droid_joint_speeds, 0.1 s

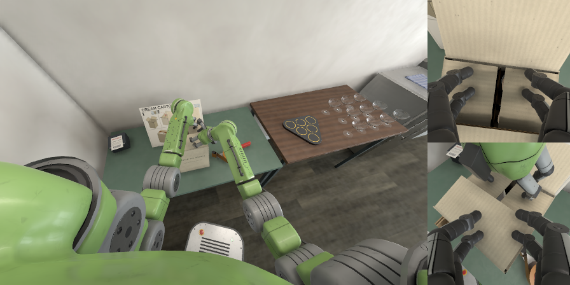R joints -32 0 51 54 47 -81 79, 543 203 298, 29 63 -71, 91 -42 0, 50, tips 18 -33 146, 18 33 147, -18 29 145, -18 -34 147. L joints 6 -6 70 41 20 -98 145, 620 298 275, 35 21 -91, 53 -85 1, 76, tips 18 46 146, 18 -46 146, -18 -47 147, -18 47 146. Torso joints 808. Base. Head 12 55. Camera 102 15 924, 56 12 -82, 21 -98 0

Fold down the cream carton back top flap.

[0.01, -0.01, -0.11, -0.01, 0.02, 0.18, -0.16, 0.60, 0.000, 0.000, 0.000, 0.000, 0.000, 0.000, 0.000, 0.011, 0.000, 0.000, 0.000, 0.000, 0.00, -0.01, 0.01, 0.00, 0.00, 0.00, 0.00, 0.39, 0.000, 0.000, 0.000, 0.000, 0.000, 0.000, 0.000, 0.000, 0.000, 0.000, 0.000, 0.000, -0.001, 0.000, 0.000, 0.00, 0.00, 0.00]
